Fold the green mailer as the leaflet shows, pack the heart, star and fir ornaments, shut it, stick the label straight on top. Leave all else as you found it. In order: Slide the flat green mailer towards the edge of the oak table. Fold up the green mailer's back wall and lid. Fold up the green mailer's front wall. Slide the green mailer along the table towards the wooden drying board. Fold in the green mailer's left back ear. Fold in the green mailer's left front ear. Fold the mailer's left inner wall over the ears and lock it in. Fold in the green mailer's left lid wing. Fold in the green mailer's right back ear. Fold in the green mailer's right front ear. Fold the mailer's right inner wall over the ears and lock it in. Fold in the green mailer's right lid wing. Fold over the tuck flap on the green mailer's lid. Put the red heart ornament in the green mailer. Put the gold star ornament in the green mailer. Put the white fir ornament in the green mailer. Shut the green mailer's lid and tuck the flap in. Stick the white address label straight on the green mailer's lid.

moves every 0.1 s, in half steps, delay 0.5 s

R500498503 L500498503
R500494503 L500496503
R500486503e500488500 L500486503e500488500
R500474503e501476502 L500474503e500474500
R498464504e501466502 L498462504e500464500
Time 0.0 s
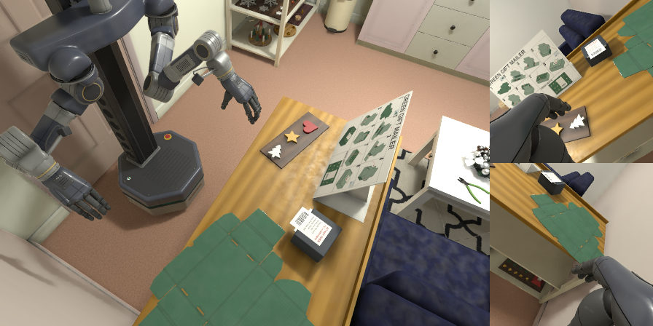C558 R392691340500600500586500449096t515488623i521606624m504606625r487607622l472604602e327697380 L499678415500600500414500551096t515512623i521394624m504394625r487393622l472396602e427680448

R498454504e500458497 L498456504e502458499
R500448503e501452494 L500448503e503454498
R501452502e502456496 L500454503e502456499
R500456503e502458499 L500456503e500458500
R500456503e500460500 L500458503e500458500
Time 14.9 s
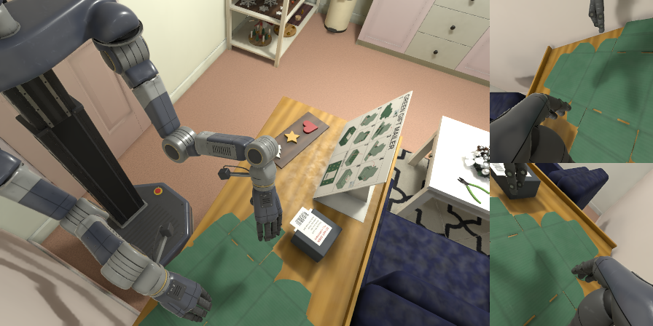C558 R467698278490599504592511463096t515488623i521606624m504606625r487607622l472604602e395685323 L514698329498599510481490598096t515512623i521394624m504394625r487393622l472396602e454679383

E616487
E586490
E551494
hold
hold
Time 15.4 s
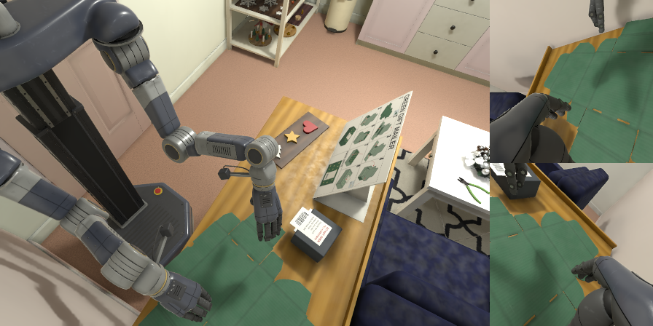C558 R467698278490599504592511463096t515488623i521606624m504606625r487607622l472604602e395685323 L514698329498599510481490598096t515512623i521394624m504394625r487393622l472396602e454679383

hold
hold
hold
hold
R496518501t500504501i500496501m500496500r500496500l500497502 L496518501t500496501i500504501m500504500r500504500l500503502
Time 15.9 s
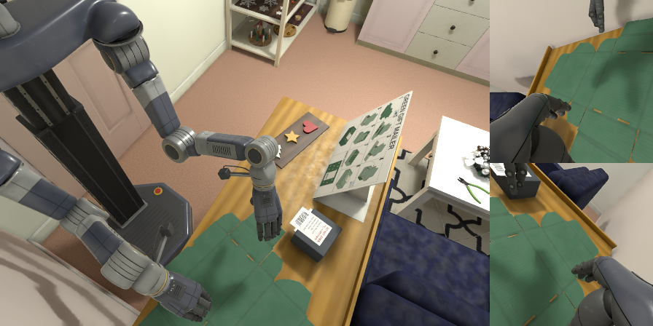C558 R467698278490599504592511463096t515488623i521606624m504606625r487607622l472604602e395685323 L514698329498599510481490598096t515512623i521394624m504394625r487393622l472396602e454679383

R492540499t500512501i500488501m500488500r500488500l500491505 L493540498t500489501i500512501m500512500r500512500l500509505
R489566499500502500500t500510501i500487501m500488500r500488500 L490564497500502500500i500513501m500512500r500512500
R489582499t500512500i500489500m500488500r500488500l501491504 L488580497t500487500i500511500m500512500r500512500l501509504
R492584499t500512500i500489500m500488500r500488500l501490503 L490584497t500494500i500501500m500502500r500506500l501506502
R494574499t500512500i500489500m500488500r500488500l500490502 L494574499t500487501i500506500m500504500r500506500l500506502
R496558501t500512500i500489500m500488500r500488500l500488501 L498558501t500496500i500503500m500503500r500503500l500504501
R498542501t500501500i500501500m500499500r500495500l500495500 L498542501t500497500i500504500m500505500r500504500
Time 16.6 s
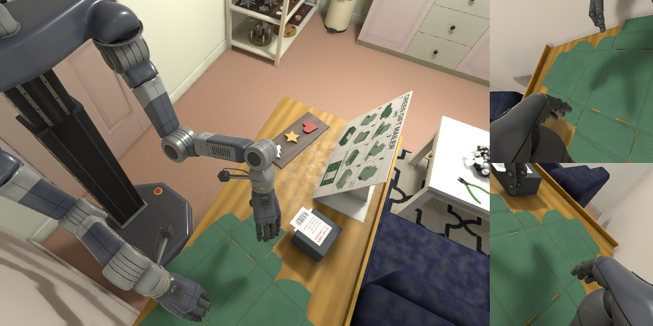C558 R466703278490599504592511463093t515493624i521600626m504601625r488601622l472601604e392686324 L514703328498599510481490598093t515507624i521400626m504399625r488398622l472399604e453680384

R498532501t501512499i500495499m500497499r500495500l500495500 L498530501t500499500m500501500
R498524501t500501500i500496500m500496500r500497500 L498524501t501482499i500510500m500505500
R498514501t500504500m500495500r500497500l500497500 L498514501t500501500i500502500m500503500
Ri500499500m500499500r500498500l500498500 Lt500493499i500505500m500505500
Rt501518497i500491499m500497499 Lt499510500i500497500m500501500
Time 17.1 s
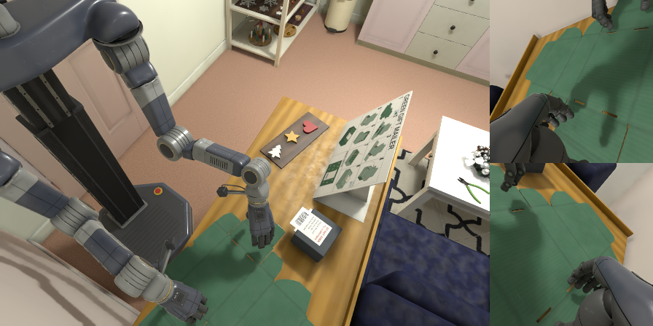C558 R465724278490599504592511462055t515512624i521581626m504582625r488582622l472584609e384690326 L512724328498599511482489598065t515491625i521412626m504410625r488411622l472411609e448685388

Rt502531492i500484497m500493498 Li500496500
Rt502529491i500483496m500492498 Lm500499500
R495500504t499486502i500507501m500501501 L496502505i500495500m500499500
R489500509t498475506i500513503 L485504514
R481502518500498500500 L473506524501498502500i500496499
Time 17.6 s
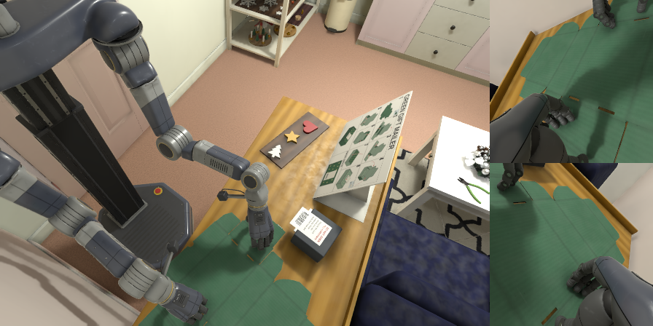C558 R465729278491600504592510462045t515517624i521577625m504577625r488576622l472578609e383691327 L512729328498600510481490598055t515486625i521417626m504415625r488414622l473412609e447685389

R469504529500496500500i500507501m500503501 L459508535501498502500
R461506538501496502500i501504500 L452506542503496500500i501501500
R456508542501496502500 L449506545i501502500
R455508540501494502500m500499500 L450506544504496502500
R457506539501494504500i500498500m500499500 L452506545502496503500i501503501
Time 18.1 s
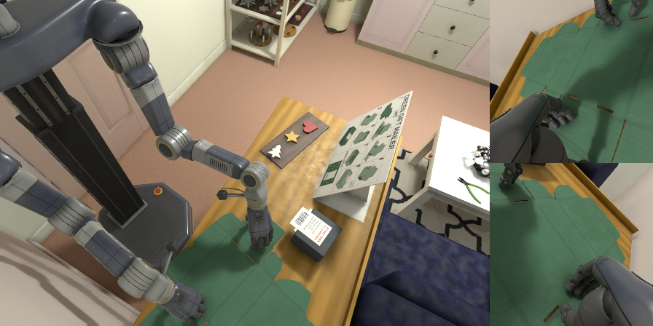C558 R464729278490599504592510462029t516527623i521569624m504573624r488576622l472578609e382691327 L512729329499600509481490598063t515492625i520413626m504415625r488414622l473412609e446686390

R458506538501496504500i500497501 L452506545502496503500i500503501
R463508534502496503500 L455506540
R467508529502496503500i500496500 L460506534504498502500i500505500
R479508519i500496500 L474506522
R489508509501498504500i500496500 Li500505500
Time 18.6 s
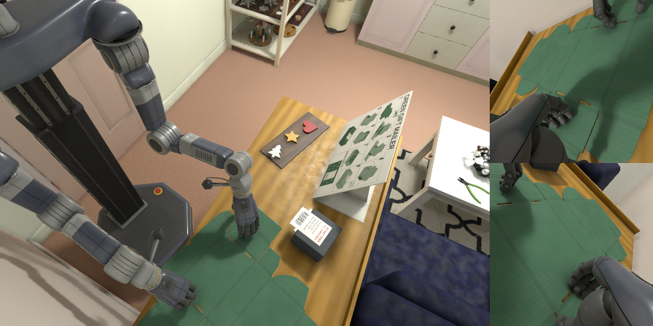C558 R455729287492600503593508465043t515518624i521578625m504576625r488576622l472578609e370695332 L500729339499600509478491597064t515492625i521412625m504414625r488414622l473412609e435693400

Ri500496500 Li500505500
hold
Rt500496500i500501500m500505500r500504500l500504500 Lt500502500i500502501m500496501r500498500l500498500
R495500504t500487500i500511500m500513500r500513500l500513500 L496498505i500501501m500495501
R495492504i500514500l500511500 L496490505m500494501r500498500
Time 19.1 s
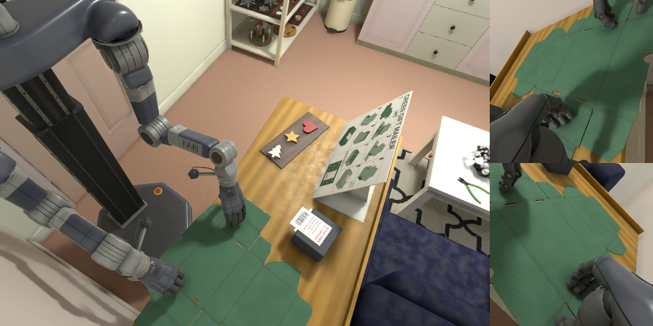C558 R447729294492600503594509468042t515518624i521576626m504575625r488576622l472578609e361696335 L491729347498600509475491596063t515492625i521413625m504415625r488414622l473412609e426695409

R498482501i501515499m500508500 L498480501m500496500
R502474496500502500500i500506499l500501500 L502474499500496500500i500498500m500499500
R506476478500510500500i500500499l500501500 L511478494501484502500m500501499
R510484457500518503500i500497500 L522484486503470500500
R516486442502524503500 L528490481503464500500m500502500
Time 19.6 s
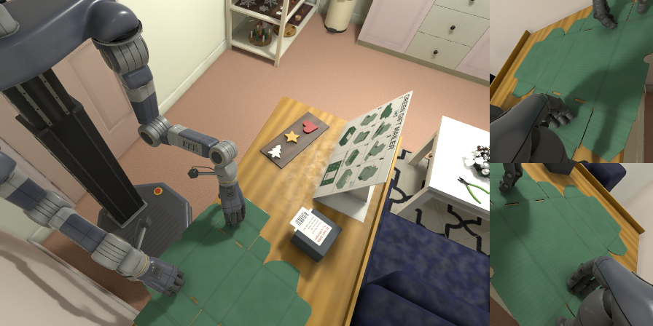C558 R446729294491600503594510468050t515514624i521578626m504580625r488581622l472584610e360696335 L490729348498600509475491596065t515493625i521414626m504414626r488412622l472410609e426695409

R520486434502526503500 L530490479501464502500i500499499m500501500
R518486432500528503500 L530488479501462502500
R518486432500528503500 L531488481502462499500
R518494435500520500500 L532490480502464499500
R515504438500514500500 L537492479500464500500
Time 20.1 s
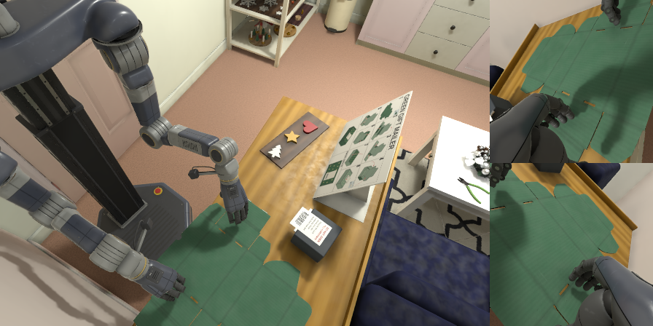C558 R447724290490599504592511462068t515505624i521589625m504588625r488588622l472590609e366695333 L493724346496599510463489592067t515494625i521413626m504411625r488412622l472410609e428695406

R513514445 L551502483501470502500
R510520454 L561514488501480502500e529482459
R506522472 L555522495500490500500e522484470
R503522490 L536526500
R497520500 L516528505
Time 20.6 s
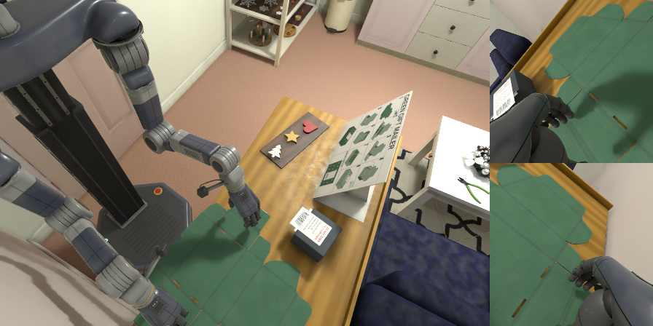C558 R453721271489599509580514441068t515505624i521588625m504588625r488588622l472590609e380692327 L502721340491599510433487574067t515494625i521412625m504412625r488412622l472410609e433693400

R497520502 L502526503
R498512501 L498516501
hold
hold
R487504510 L488504507
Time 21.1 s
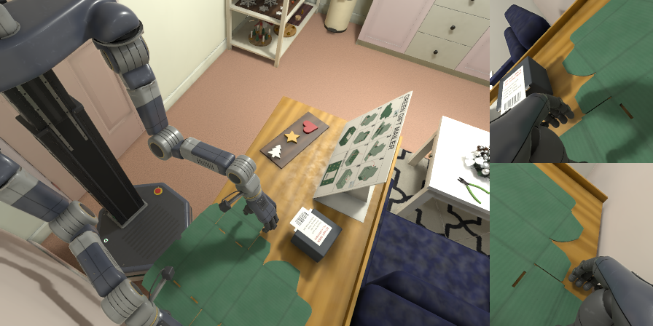C558 R456726261489599509578514439068t515505624i521588625m504588625r488588622l472590609e385689323 L516726337488599509422485561067t515494625i521412625m504412625r488412622l472410609e439689392

R474506518 L475506514
R461506528 L466506524i500500501m500500501
R456506534501502502500 L458506530
R456506534 L457506533
R457506533 L457506533501502502500
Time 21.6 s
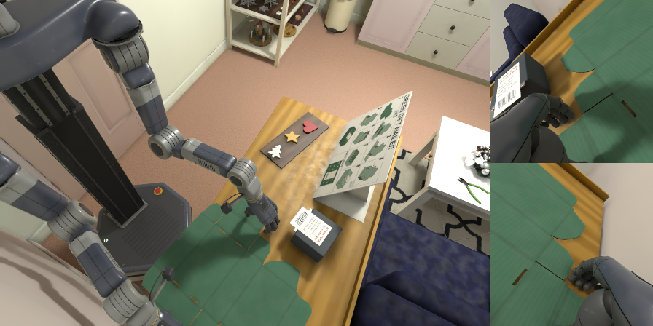C558 R456729261489599509578514439067t515505624i521588625m504587625r488588622l472590609e385690323 L516729338489599508422486561066t515494625i521412625m504413625r488412622l472410609e439689392

R462506529m500498501 L462506529i499502500m500502500
R468506527 L468506525
R478506517 L481506515m500503500
Rm500497501 L491506507
hold
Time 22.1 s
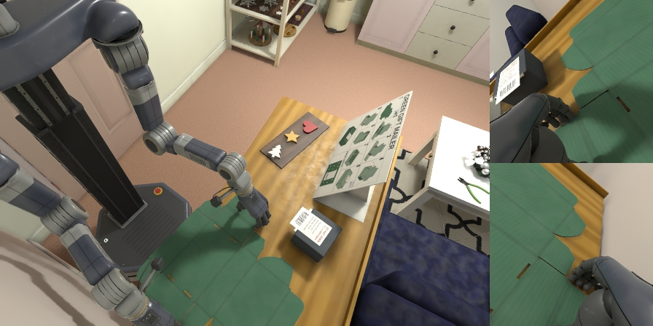C558 R447729267490599508578512438068t515505624i521588625m504590625r488588622l472590609e375693328 L508729343490599508422488562068t515494625i521411626m504410625r488412622l472410609e432693399

R497506502502502503500m500496500 Li501503500
hold
Rm500496500
R495504504t500505500i500494500m500494500r500496500l500496500 L497502502t500498500i500504500m500503500r500502500l500502500
R498492504t500513500i500486500m500488500r500488500l500488500 L496488501t501494500m500502500
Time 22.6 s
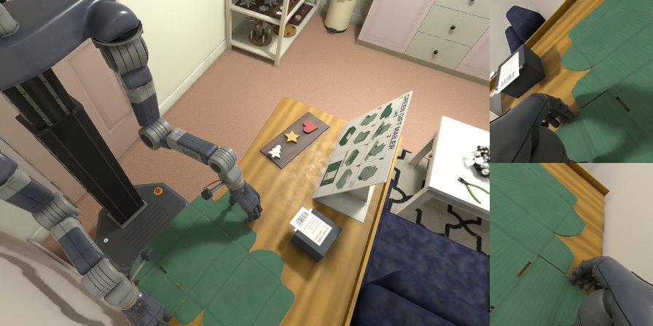C558 R441729272491599507578512438069t515505624i521588625m504590625r488588622l472590609e368695332 L502729348491599507423488562068t515494625i520411626m504412625r488412622l472410609e428695405

R499478506m500488500l500488500 L496470495t501482499i500509500m500505500
R498458517498498497500t500511500i500489500m500488500r500488500l500489500 L495458484503510500500t502472496i500514499m500508499
R493450533494498492500t500503500i500496500m500495500r500495500 L490458477503520500500t500505500i500498500m500499500
R487468548489500486500t500502500i500497500m500496500r500495500 L491470479503528500500m500497500
R483488556484500479500t500503500 L496486482504532502500t499518501
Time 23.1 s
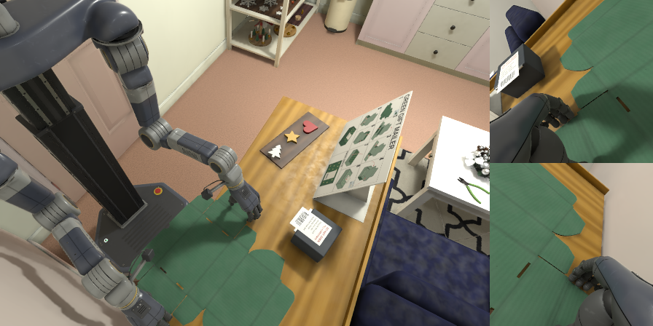C558 R441729272490599508577512437066t515506624i521587625m504587625r488588622l472589609e368695332 L502729348490599508423488562066t515494625i521412625m504413625r488412622l473411609e428695405

R481498560482500476500t500502500m500499500 L498494484504536502500
R480502562480500475500t501512498i499494499m500497499 L498496484503536500500
R480502562480500475500t500503499i500499500m500499500 L501498484503536500500
R481502560480500475500t501510498i500495499m500497499e398472503 L501498484503536500500
R481502560482500476500t500496501i500503501m500502501 L499498483503536500500
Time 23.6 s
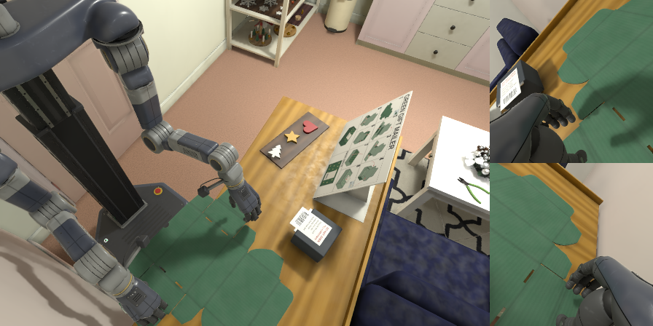C558 R440720278496600503578505438038t515519624i521572625m504572625r488573622l472574609e362696334 L501720344491599511432486572053t516485625i521417626m504416625r488414622l472412609e431693401

R480504559482500476500 L499498483503536500500
R480504559480502475500m500502501 L501498482503536500500
R481504560482502476500 L501498482503534500500
R481504560483500478500e458472508 L501498482503534500500
R480504559482500476500t500499500e467480480 L501498482504534502500
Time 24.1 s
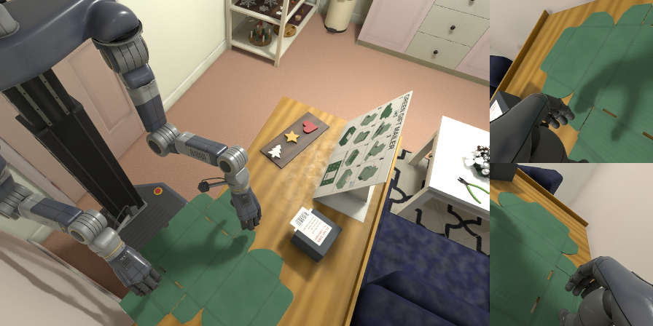C558 R436720294519597484576475439027t515527623i521568625m504569625r488571622l472574609e332691339 L501720339495598518460482590062t515492624i521414625m504415625r488414622l472412609e437691396

R480504559480500475500e477488470 L498496478504534502500
R481504558480500475500 L498498478503534500500
R483512556480500475500 L500498477503536500500
R485522555482500476500 L500500477503536500500
R494534535486500483500 L499504476503536500500
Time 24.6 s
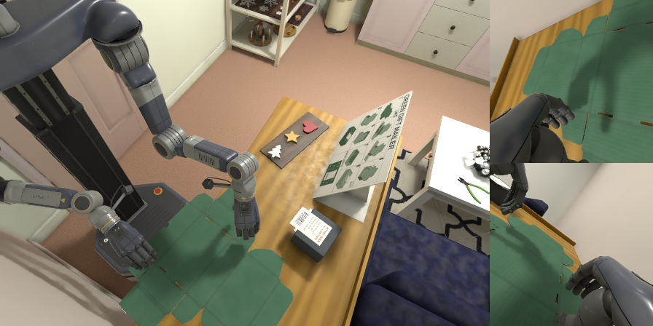C558 R431721310539586468567449446032t515523624i521571626m504571625r488571622l472574609e315682344 L502719334501598521493479597062t515492624i521414625m504415625r488414622l472412609e444687391

R505548509494500492500 L497510477503536500500
R517540489 L498522481501526502500
R527520479 L499534488500516500500
R528504478 L499538496500508500500
R525498480 L500534500
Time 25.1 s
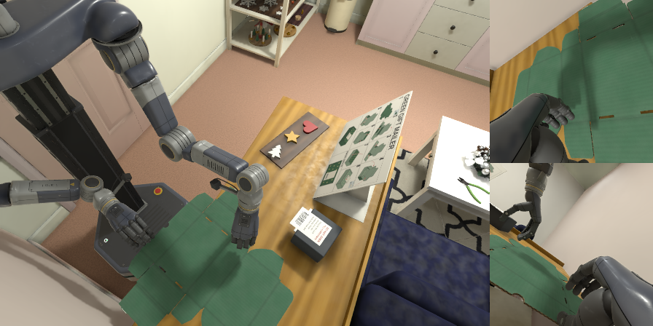C558 R427724326557568454553426458033t515523624i521571626m504571625r488571622l472574609e314682336 L502719328508597524527475593062t515492624i521414625m504415625r488414622l472412609e451682385

R515498486 L498520501
hold
L499514506
Li500496500
R501498502 L499514506503500498500m500499500
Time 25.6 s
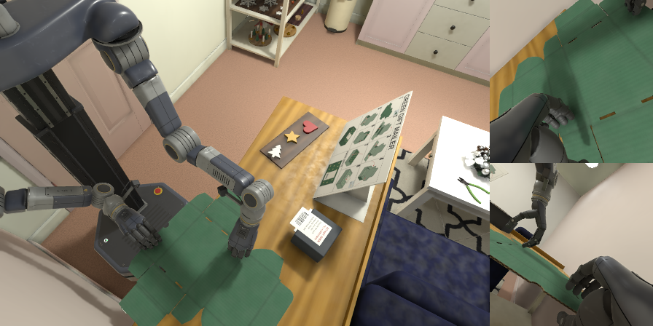C558 R432732323560564452550423460033t515523624i521571626m504571625r488571622l472574609e321687335 L502727323512596523546474585062t515492624i521414625m504415625r488414622l472412609e455678382

Li499495500
R500492503 Lm500498501
R498474504501500502500 Li499494501
R501452502504500505500 Li499493501m499498501
R511430494507500509500
R519418488510500513500 Li499492500
